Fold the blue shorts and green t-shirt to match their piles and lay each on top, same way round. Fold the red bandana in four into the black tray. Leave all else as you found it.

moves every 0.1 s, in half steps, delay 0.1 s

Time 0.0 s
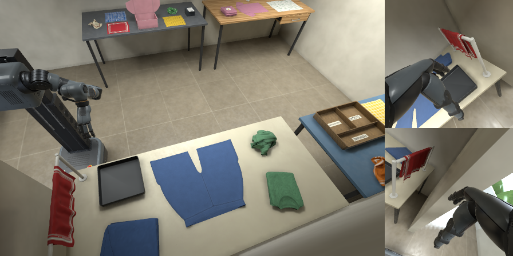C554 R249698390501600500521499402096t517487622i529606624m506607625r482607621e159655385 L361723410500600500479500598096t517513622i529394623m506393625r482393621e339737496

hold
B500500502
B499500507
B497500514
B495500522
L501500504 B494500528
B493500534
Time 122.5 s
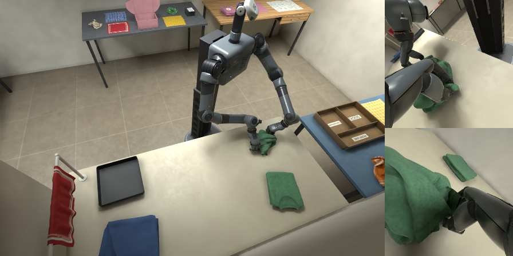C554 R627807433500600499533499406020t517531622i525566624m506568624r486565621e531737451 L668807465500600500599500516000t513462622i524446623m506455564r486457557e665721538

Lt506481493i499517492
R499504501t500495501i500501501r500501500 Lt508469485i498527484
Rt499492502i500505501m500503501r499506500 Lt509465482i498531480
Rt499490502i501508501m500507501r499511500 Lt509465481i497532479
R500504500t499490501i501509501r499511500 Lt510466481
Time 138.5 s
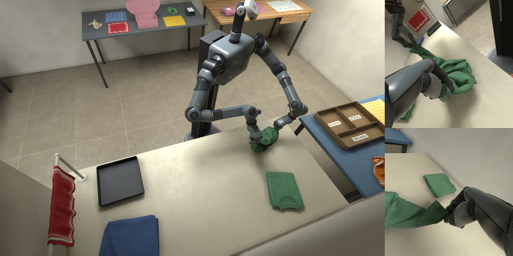C554 R613761416503600495544494411000t514539624i524550625m506550625r487548621e509720436 L670782459500600500592500540000t505447616i523463616m506454564r486457556e672717549

R493450476497494497500e484470482 L491480483500486500500
R493450476496494499500 L490480485499486501500
R493452476496494499500 L491480483497486503500
R493452476499494499500 L493480482497488503500e504494501
R493450476499494499500 L491480483497488503500
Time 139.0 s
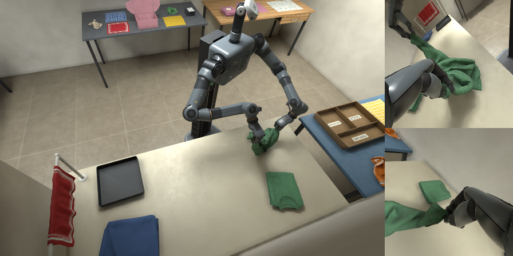C554 R610747409505600492549490414000t514539624i524550625m506550625r487548621e505713432 L667777454499600499586502552000t506447616i523464616m506454564r486457556e673717549

R496450476496494499500 L491478483496486504500
R496450476496496499500 L491480483496486504500
R496450476497496497500 L491480480496488504500
R494450475497494497500 L490478479496488504500
R494452475497494497500e490470490 L490478479496486504500
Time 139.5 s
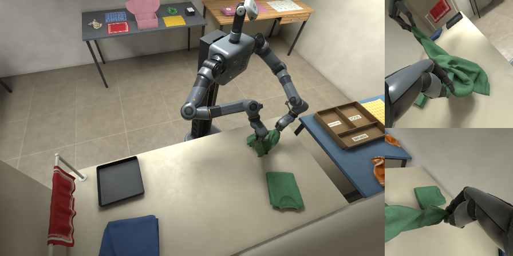C554 R609733402507599489554487417000t514539624i524550625m506550625r487548621e502706429 L665771449495600495578507562000t506447616i523464615m506454564r486457556e672717550

R494450475496496499500 L490480479496486504500
R496450476496496499500 L490480479496488504500
R497450477497494497500 L489478477497488506500
R496450476497494497500 L490478476496486504500
R497450475497496497500 L490478476497486503500
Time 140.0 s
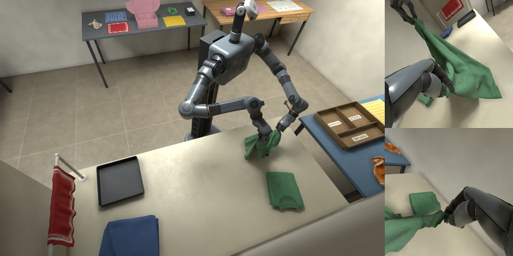C554 R608719395510599487558483420000t514539624i524550625m506550625r487548621e500699427 L662765442492599491569512571000t506447616i523464615m506454564r486457556e671718549

R497450475496496499500 L490478476497488503500
R497450475496494499500 L489478475496488504500
R498452476497494497500 L489480475496488504500
R498462482 L491484480497490503500
R499472487499498499500 L493488487499494501500
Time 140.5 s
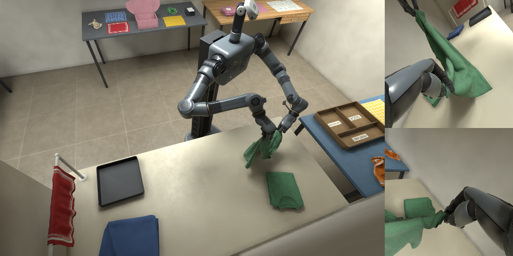C554 R607706388513598485561480423000t514539624i524550625m506550625r487548621e501695425 L659759435490599487560517578000t506446616i523465615m506454564r486457556e670718546

R500486494 L497494494497496500500
L499498499
hold
hold
hold
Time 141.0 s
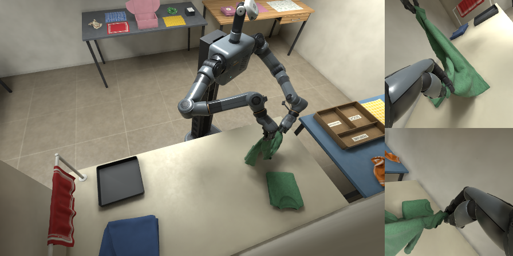C554 R607703387513598484561479424000t514539624i524550625m506550625r487548621e501694425 L659758434490598485558518580000t506446616i523465615m506454564r486457556e670718546

hold
hold
R500498500
hold
hold
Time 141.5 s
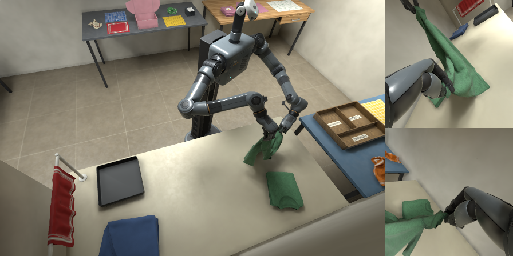C554 R607703387513598484561479424000t514539624i524550625m506550625r487548621e501694425 L659758434490598485558518580000t506446616i523465615m506454564r486457556e670718546

hold
hold
hold
hold
hold
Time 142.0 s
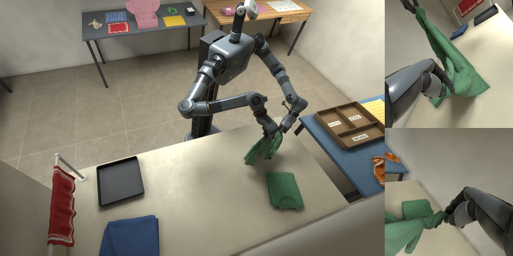C554 R607703387513598484561479424000t514539624i524550625m506550625r487548621e501694425 L659758434490598485558518580000t506446616i523465615m506454564r486457556e670718546

hold
hold
hold
hold
hold
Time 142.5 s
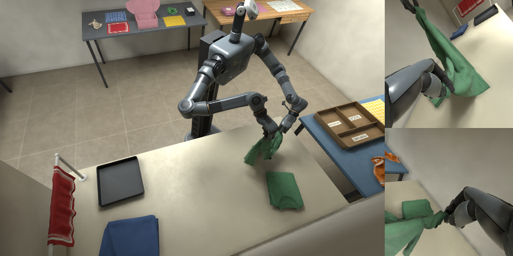C554 R607703387513598484561479424000t514539624i524550625m506550625r487548621e501694425 L659758434490598485558518580000t506446616i523465615m506454564r486457556e670718546

hold
hold
hold
hold
hold
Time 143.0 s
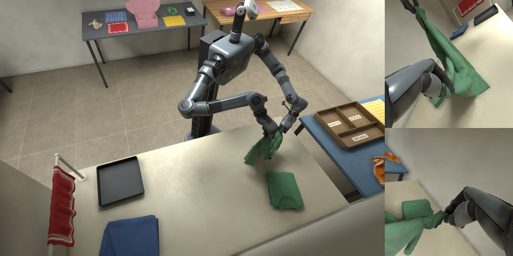C554 R607703387513598484561479424000t514539624i524550625m506550625r487548621e501694425 L659758434490598485558518580000t506446616i523465615m506454564r486457556e670718546

R500496500 L504486504
R499492499499498499500 L510470507499498501500
R499488499 L517456511
R499486501497498500500 L520446514497498503500
R497484500496498499500 L521442515497496503500
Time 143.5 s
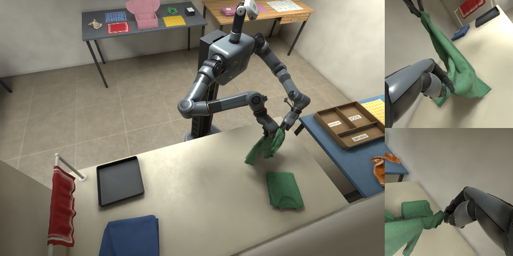C554 R607701386514598483562478425000t514539624i524550625m506550625r487548621e501694424 L662749436489598484556519580000t506446616i523465615m506454564r486457556e673716549

R499484499 L521444515497496503500
R499484499497498497500 L521444515497496503500
R499484499 L521442515
R499484499499498499500 L521442515499496501500
R499484499497498497500 L521444515497496503500
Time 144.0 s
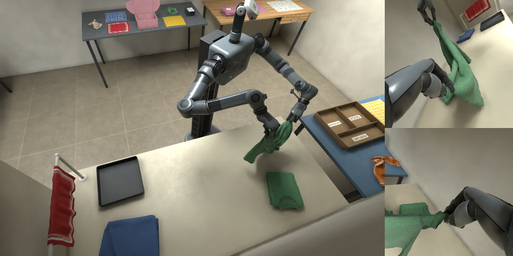C554 R607696386516597481563475427000t514539624i524549625m506550625r487548621e500693424 L668733440488597481553523582000t506446615i523465615m506454564r486457556e677712553

R499484499 L523446517497496503500
R499484499499500499500 L523444517497496503500i499512491
R497484497496498499500 L523444517497498503500
R497486497 L521444515497498503500
R499486499499498499500 L523444517497496503500
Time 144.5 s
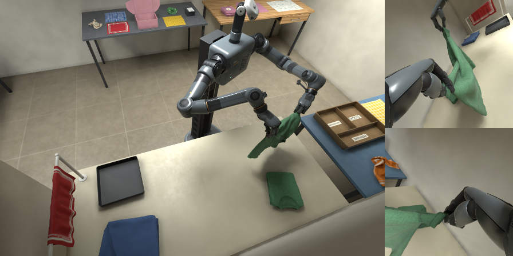C554 R606692385518596479564472428000t514539624i524549625m506550625r487548621e500692424 L674718444487596477549526583000t506446616i523465615m506454564r486457556e680707556

R499484499497498497500 L523444517497496503500
R499484499497498497500e497492500 L523446517499496501500
R499484499497498497500 L523444517499496501500
R499484499 L524444518497496503500
R499486499499498499500 L524444518
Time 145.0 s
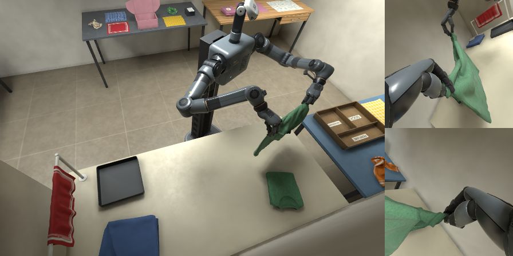C554 R606688385521595477564469430000t514539624i524549625m506550625r487548621e499691424 L680702449486595474545530584000t506446615i523465615m506454564r486457556e683702558

R499486499497496497500 L524446518496498501500
R497486497 L524446518496496501500
R499484499499498499500 L523446520497496503500
R499484499497498497500 L523448520499496501500
R499488499 L520458514499496501500
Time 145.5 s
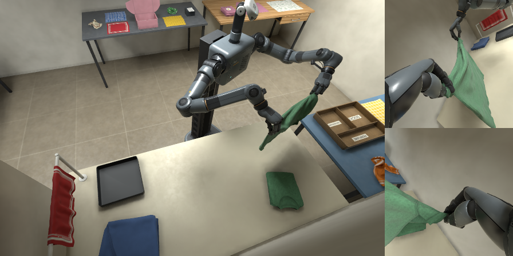C554 R606684384523594475565466432000t514539624i524549625m506550625r487548621e499691424 L687687454485594471542533584000t506446615i523465615m506454564r486457556e685696560

R499492499 L513470510
L506486506
Le503492506
hold
hold
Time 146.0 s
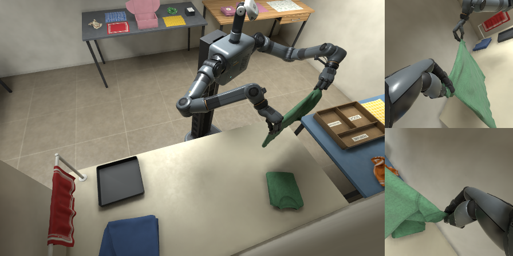C554 R606683384523594475565466432000t514539624i524549625m506550625r487548621e499691424 L688683456485594470541533585000t506446615i523465615m506454564r486457556e686694560

hold
hold
hold
hold
hold
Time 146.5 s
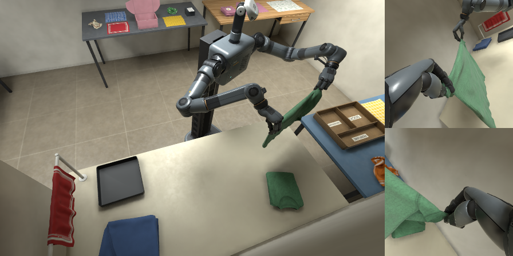C554 R606683384523594475565466432000t514539624i524549625m506550625r487548621e499691424 L688683456485594470541533585000t506446615i523465615m506454564r486457556e686694560

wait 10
B500500498
B500500492
B500500482
B500500471
R496500499 L496498496 B500500462
B500500454
